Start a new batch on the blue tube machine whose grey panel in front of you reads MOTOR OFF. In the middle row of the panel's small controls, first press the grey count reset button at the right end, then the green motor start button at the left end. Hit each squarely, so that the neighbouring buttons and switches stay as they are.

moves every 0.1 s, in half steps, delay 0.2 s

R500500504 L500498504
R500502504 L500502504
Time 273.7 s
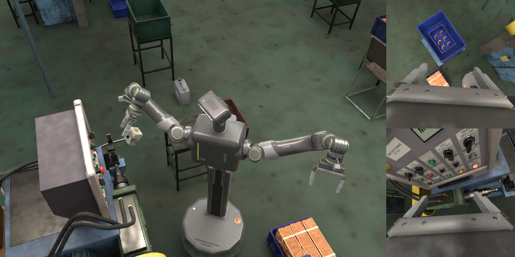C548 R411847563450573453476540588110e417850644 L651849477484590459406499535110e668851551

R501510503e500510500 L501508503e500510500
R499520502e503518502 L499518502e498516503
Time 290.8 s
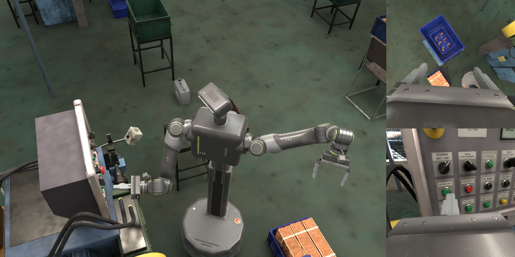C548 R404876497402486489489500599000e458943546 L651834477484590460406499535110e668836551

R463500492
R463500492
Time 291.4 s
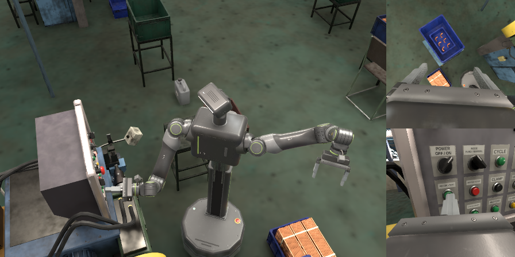C548 R393877494401487490489500599000e447940547 L651833477484590460406499535110e668836551

R477498496
R475498495
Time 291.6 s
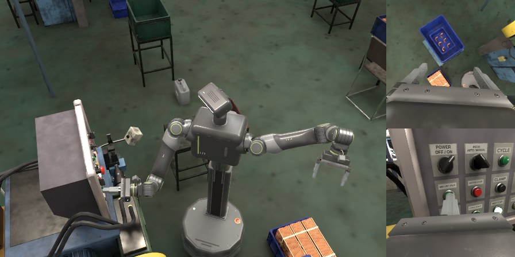C548 R392877493401487490490500599000e446939547 L652834477484590459406499535110e668836551

R473498494
R472498493
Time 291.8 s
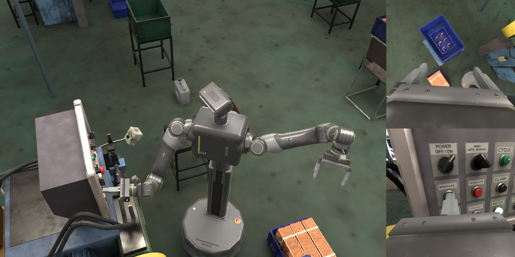C548 R392877493401488490490500599000e445938548 L653834478484590459406499535110e668835551

L487498499
R485498498
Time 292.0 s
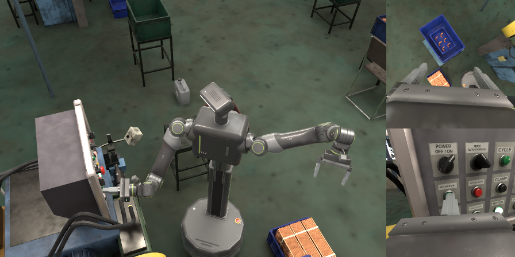C548 R392877493401488490490500599000e444938548 L653834478484590459406499535110e667835552

R498498503
R519498511 L489496498
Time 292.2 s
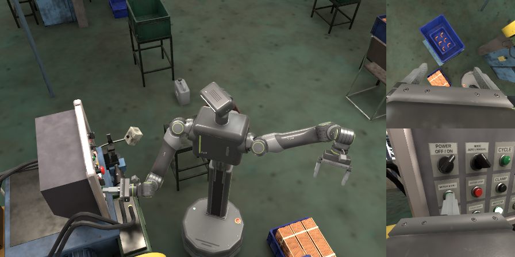C548 R392877493401488490490500599000e444938548 L652834478484590459406499535110e667835552

R542498520499500502540 L500498504
R563498527499500502540 L505498507
